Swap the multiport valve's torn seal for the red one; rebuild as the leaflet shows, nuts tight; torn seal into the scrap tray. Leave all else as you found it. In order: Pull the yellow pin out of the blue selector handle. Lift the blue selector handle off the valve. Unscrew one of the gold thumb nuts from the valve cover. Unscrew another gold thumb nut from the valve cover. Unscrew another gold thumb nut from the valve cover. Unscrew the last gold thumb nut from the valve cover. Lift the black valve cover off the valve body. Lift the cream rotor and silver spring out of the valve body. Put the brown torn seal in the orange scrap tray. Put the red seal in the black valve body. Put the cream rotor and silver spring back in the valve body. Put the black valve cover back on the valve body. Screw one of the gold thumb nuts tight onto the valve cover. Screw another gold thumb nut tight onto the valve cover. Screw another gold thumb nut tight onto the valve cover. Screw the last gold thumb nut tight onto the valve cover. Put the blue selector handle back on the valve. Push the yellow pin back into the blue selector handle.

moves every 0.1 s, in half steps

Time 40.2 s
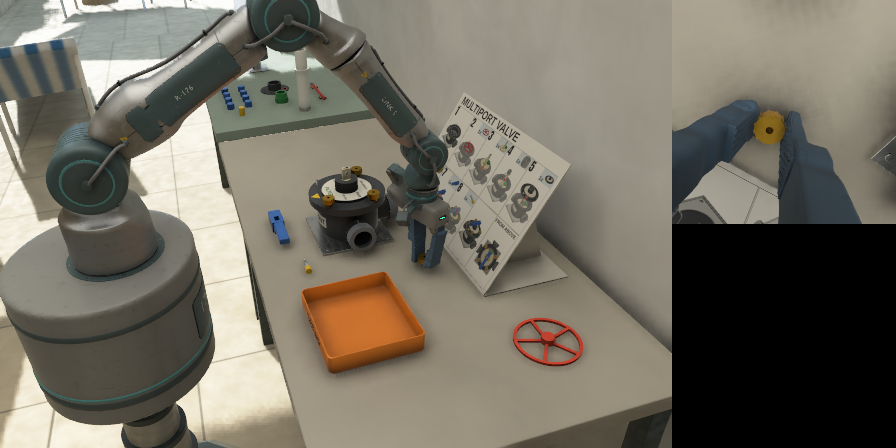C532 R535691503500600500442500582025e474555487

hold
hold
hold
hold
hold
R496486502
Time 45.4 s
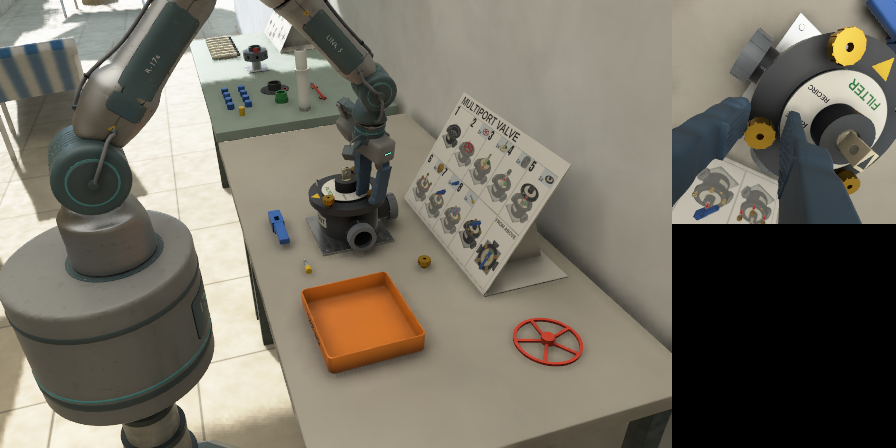C532 R509663531491599512441485579032e453533495

R539498509
R504498476
R463498451
R447498458
R458496487
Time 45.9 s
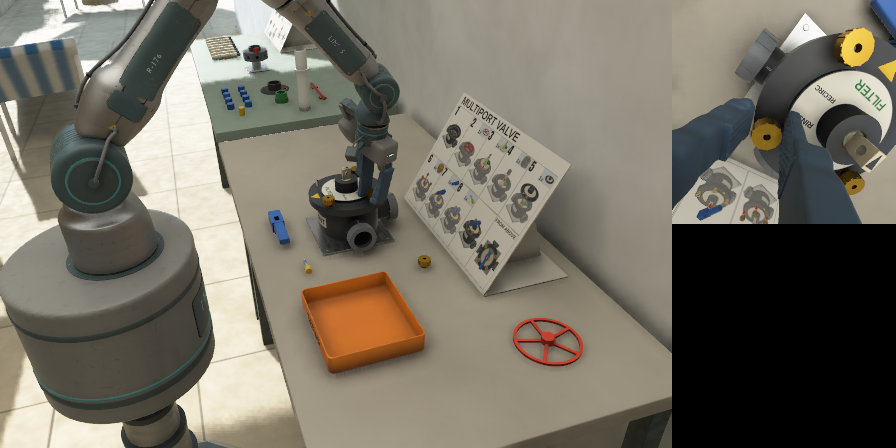C532 R507663528491599513440484578029e452532492

R493496524
R533500548
R550500540
R538500508
R502498475
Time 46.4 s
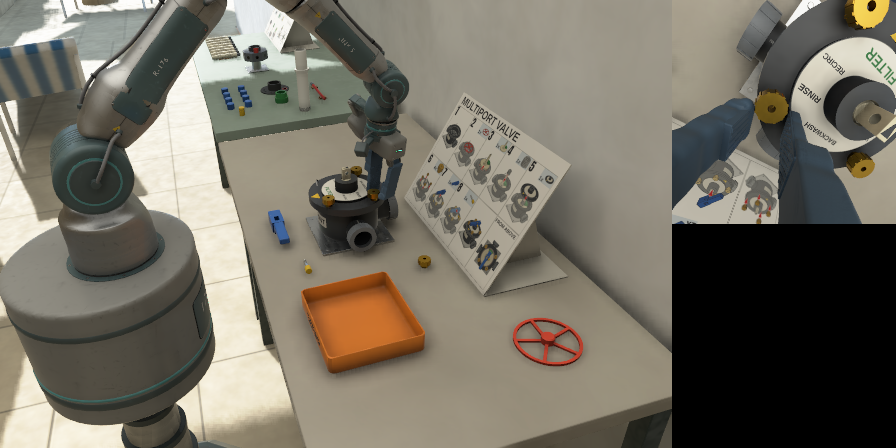C532 R513663534490599512440485579029e455536495

R463496451
R448496456
R460496488
R493498524
R531500547
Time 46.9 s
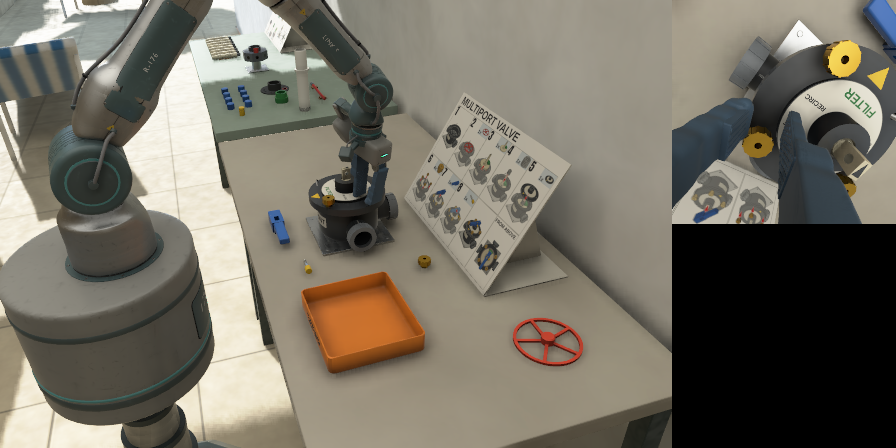C532 R506663529491599512440485579031e451531493

R549500539
R539500509
R504498476
R463496451
R448496456
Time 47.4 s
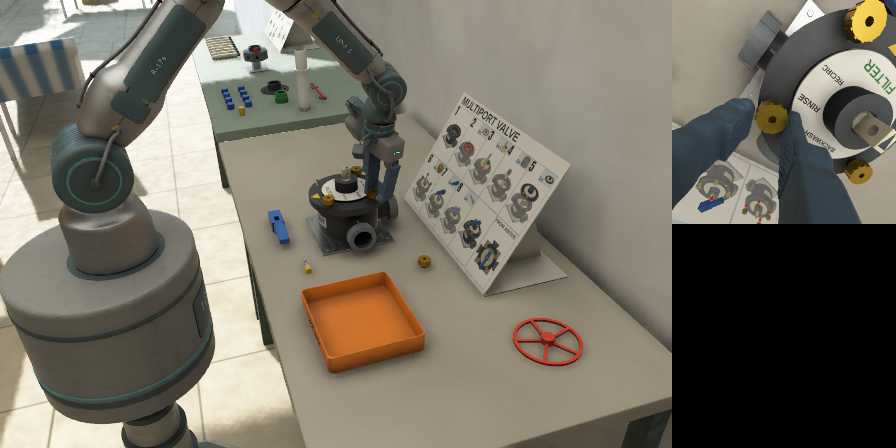C532 R510663531490599512440485579029e453533493

R458496487
R492498523
R531500547
R551500538
R539498509
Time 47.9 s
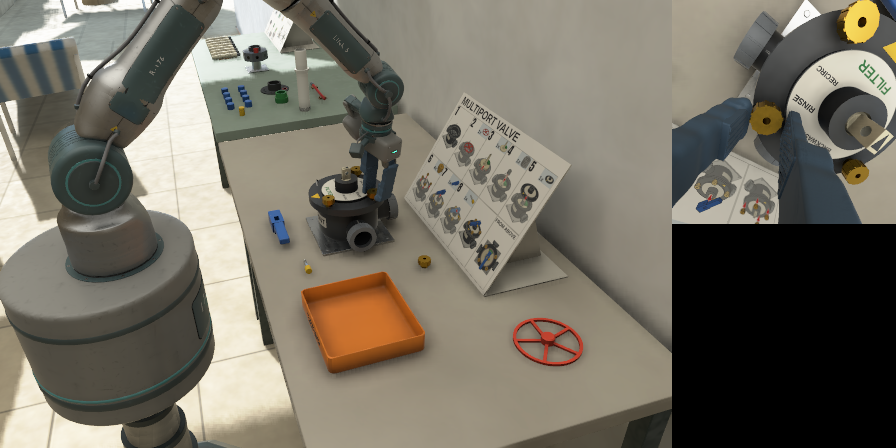C532 R512663533491599512441485579030e454535495

R512496482
R485496468
R476496467
hold
R502498487
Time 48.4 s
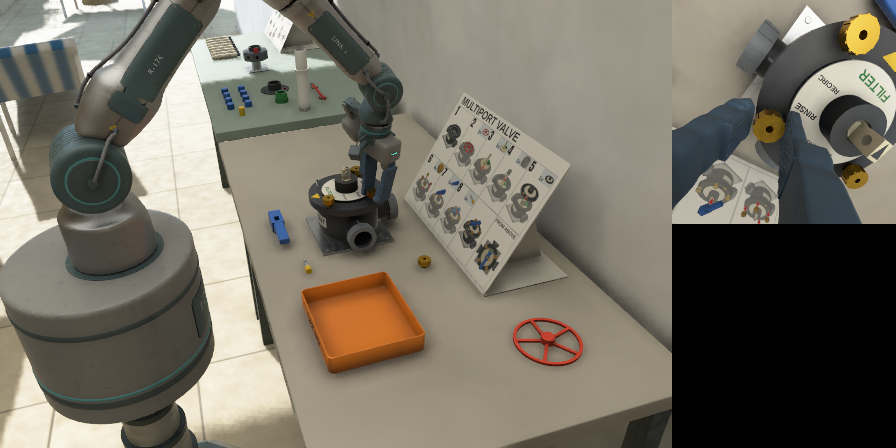C532 R510663531491599513440484579029e454534493

hold
hold
R491498477
R478498471
R471498486
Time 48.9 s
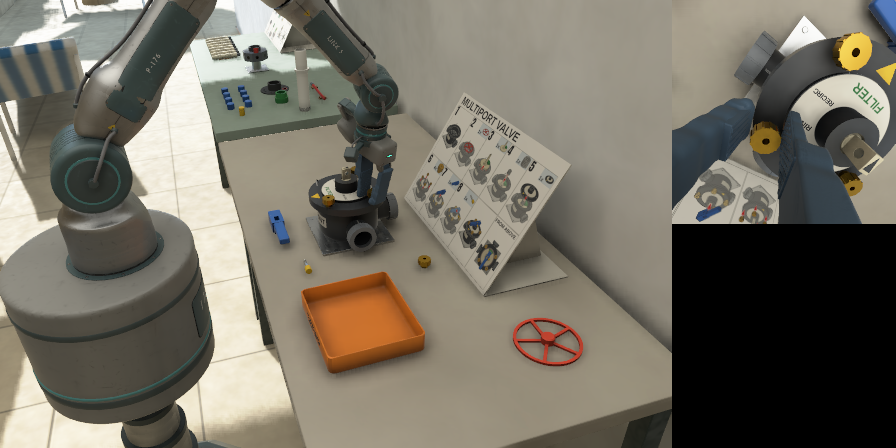C532 R507663528490599513440484578029e452532492

R481498511
R511498538
R540498545
R544498524
R524498492
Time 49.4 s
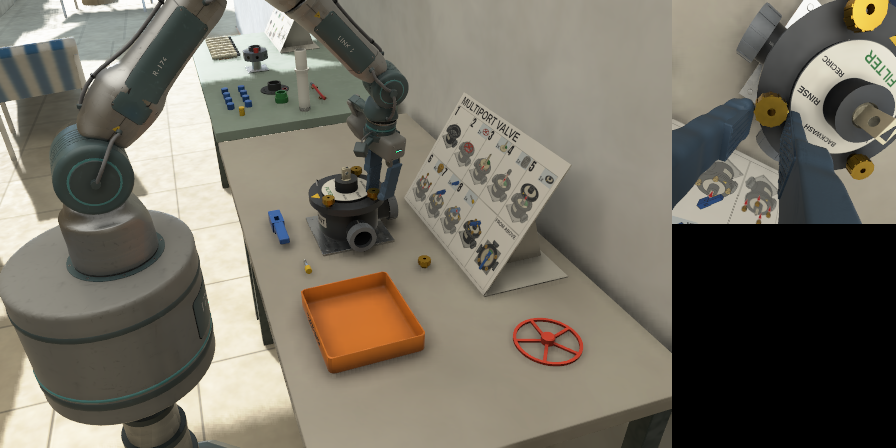C532 R513663533491599512440485579029e455535495

R484496463
R453496452
R451496472
R471498505
R501498524
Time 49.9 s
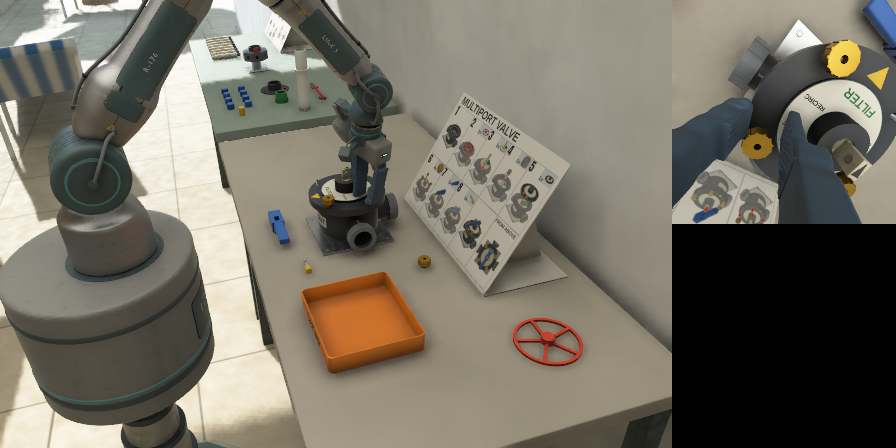C532 R505663529491599512440485579030e451531493

R522500521498500499500
R524500511487498491500
R514500497476498482470
R506496495481500485500
hold
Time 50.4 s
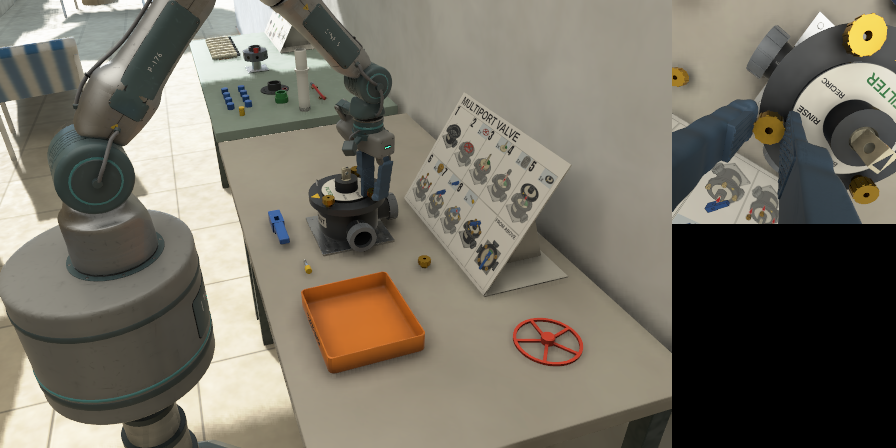C532 R510664530499600500440500580025e450532497

hold
R498494499501492498500
R495494496501450498500
R492494494500406500500
R493494490500386500500
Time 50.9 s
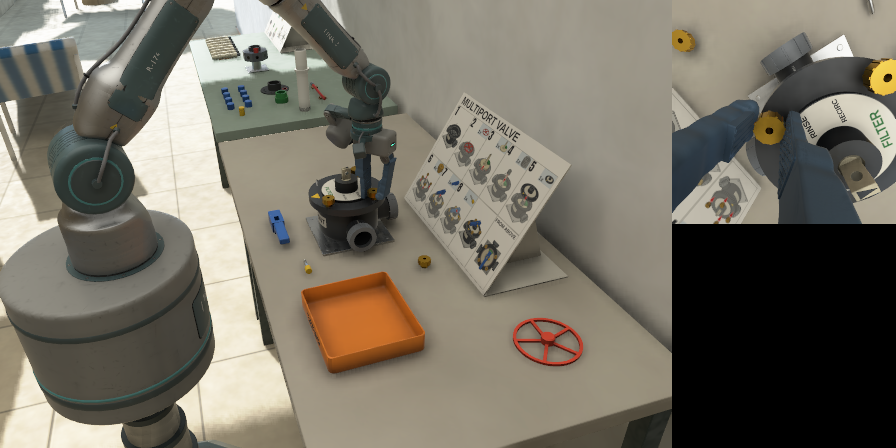C532 R509664529500600500411500545025e450532497

R495494489500382500500
R496494489500380500500
R498494488500380500500
R501496488500382500500
R504498489500382500500
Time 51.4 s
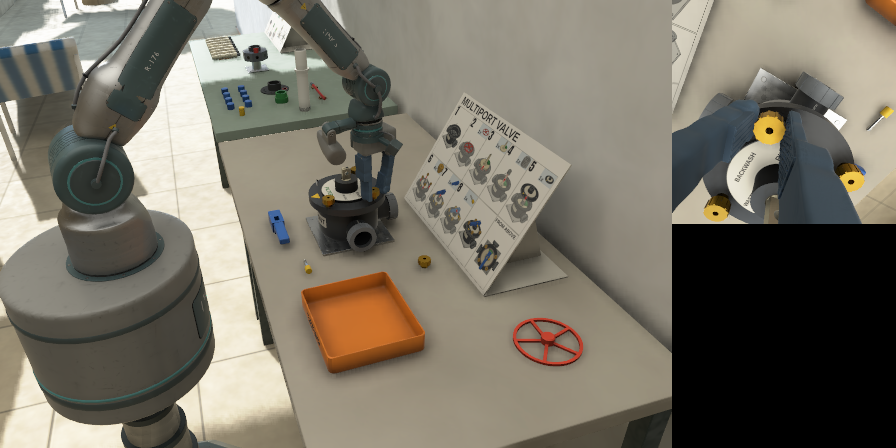C532 R509663526500600500419500441025e450531495

R505498491500380500500
R507496493500380500500
R507496495500380500500
R507496497500390500500
R504494499500430500500
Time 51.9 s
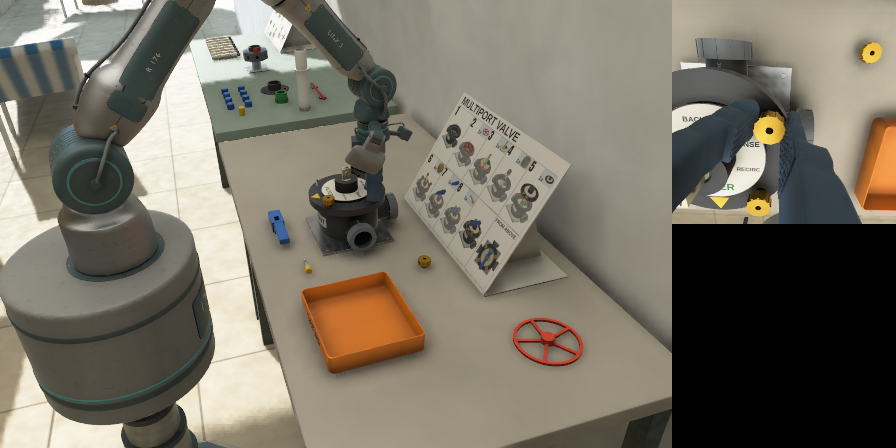C532 R512663524500600500510500400025e451532494

R498492500
R496492499500496500500
hold
hold
R496484497
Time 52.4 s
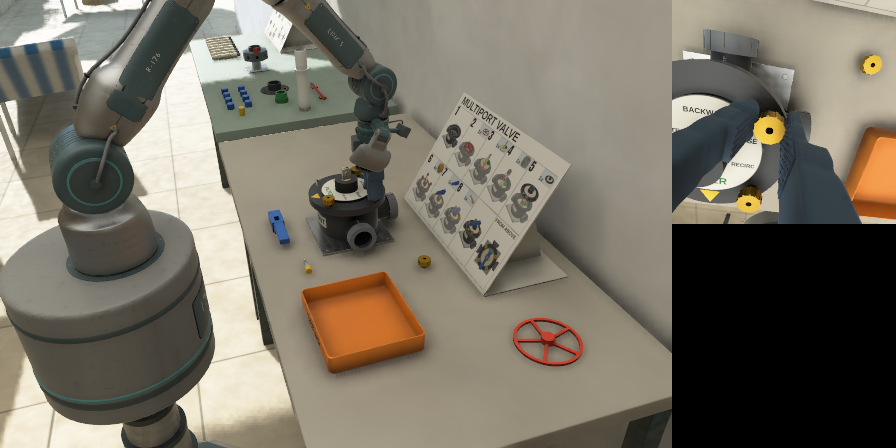C532 R512662525500600500515500401025e451532494

R499472496500504500500
R496474483500522500500
R499484467500548500500
R498500448500576500500
R496516432500596500500
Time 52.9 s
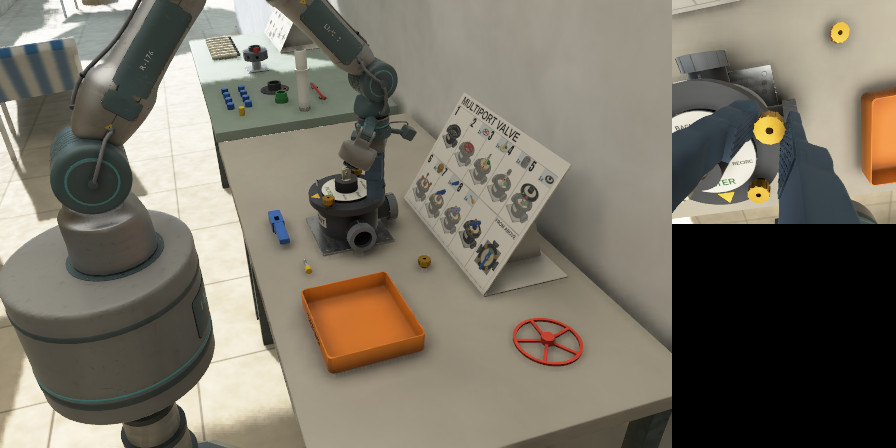C532 R512659517500600500472500404025e449529491

R497544429500600500500
R497568434500594500500
R497586443500584500500
R495588450499574499500
R496578461498558499500
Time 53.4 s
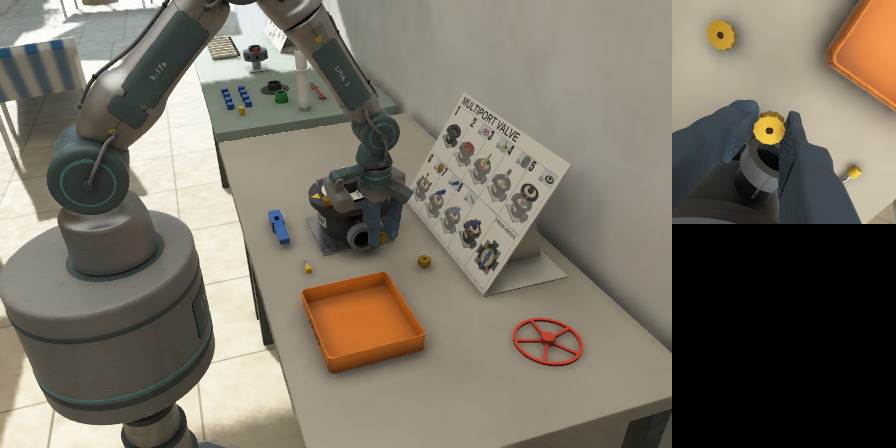C532 R512677502499600500415499448025e459536486

R496562472501540498500
R496548485501522498500
R497538492
R498524499
R498514499500500500510
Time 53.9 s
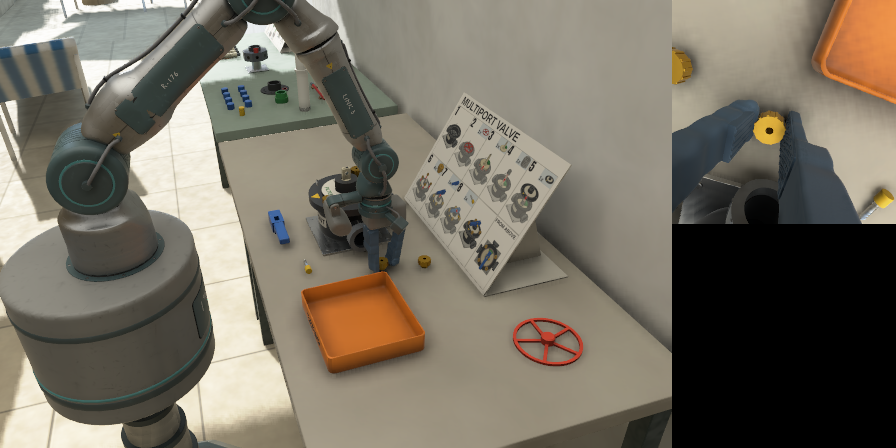C532 R512691498500600500406500466025e466543485

hold
hold
hold
hold
hold
R496486499
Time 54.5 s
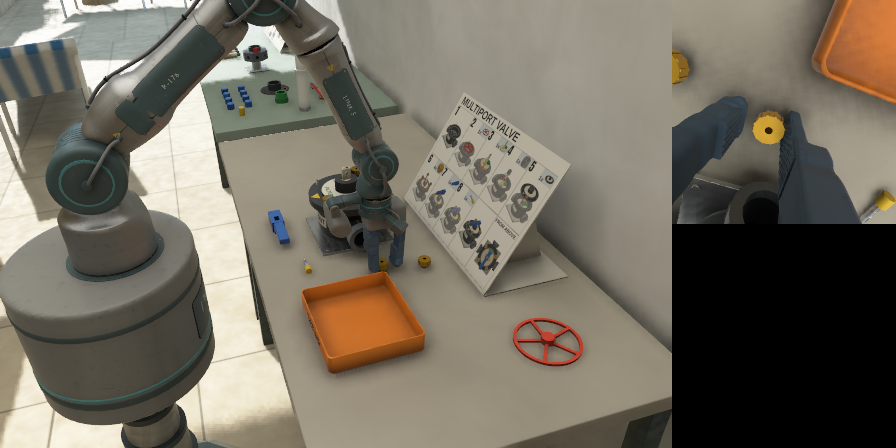C532 R511691498500600500406500466035e467544486

R494472500500502500500
R491454501500514500500
R490446505500530500500
R488440511499558502500
R484440517499584504500
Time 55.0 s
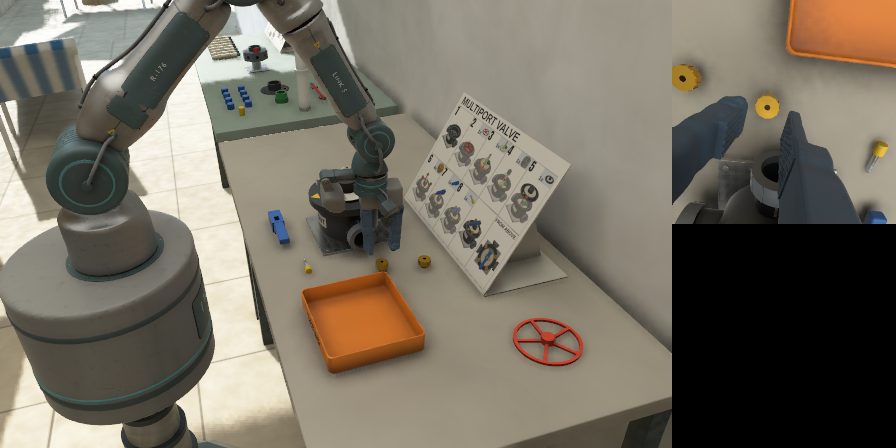C532 R509678500499600500400499497035e459536485

R479444522502598504500
R478450524502604504500
R477458523503606505500
R480464523504608504500
R482466522504608502500
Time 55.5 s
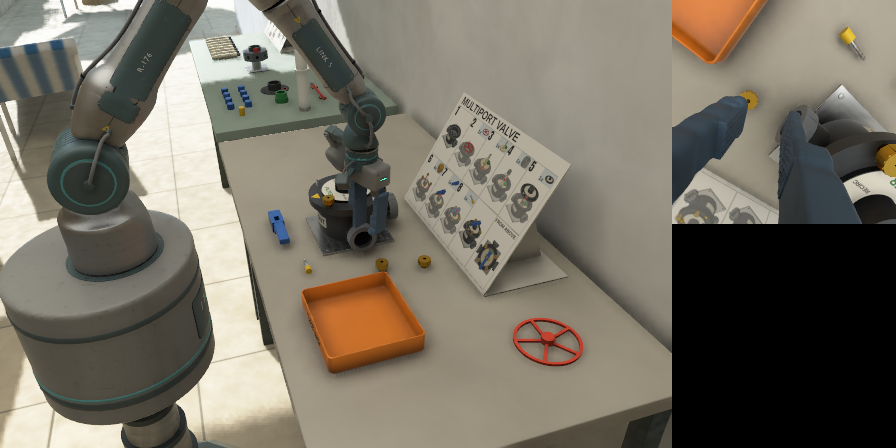C532 R504667506497600504442495581035e450528485

R479466522503606503500
R479466523504606502500
R480468523504606499500
R480472522506606499500
R480476522506606497500
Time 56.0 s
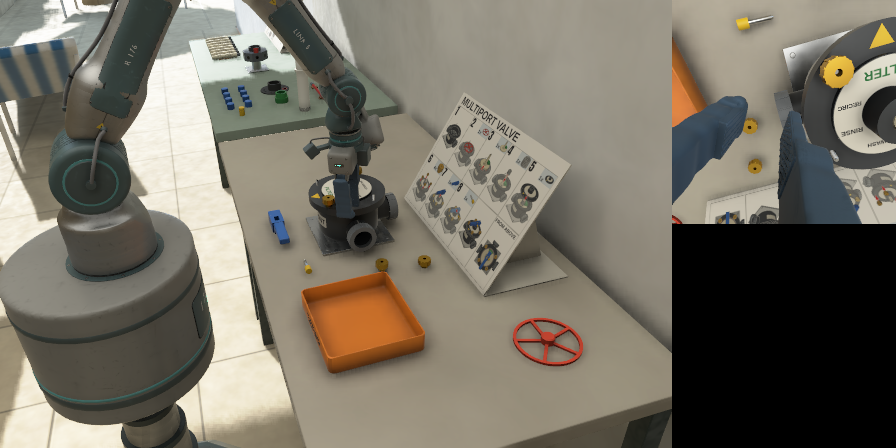C532 R499659512504600508536491593035e441522485

R481478521504606499500
R483482519503604498500
R484486519505600496500
R482492519504598495500
R482494518502596496500
